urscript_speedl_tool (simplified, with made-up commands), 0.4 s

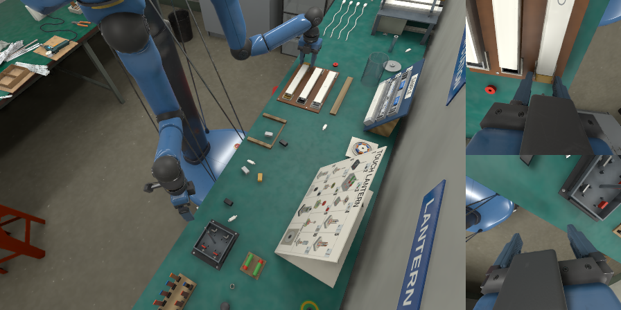R -256 840 362, 1 100 -5, 22 -5 -98, 94. L 255 874 1077, -1 100 0, -87 -1 50, 43. Base. Camera 908, -10 83 55, 99 12 0

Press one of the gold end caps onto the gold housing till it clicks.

right: speedl(in_tool([0.000, 0.000, 0.000, 0.00, 0.00, 0.00]), a=5)
right: rq_move(0)
left: speedl(in_tool([0.000, 0.000, -0.020, 0.00, 0.00, 0.00]), a=5)
left: rq_move(139)
set_base([0.000, 0.000, 0.000])
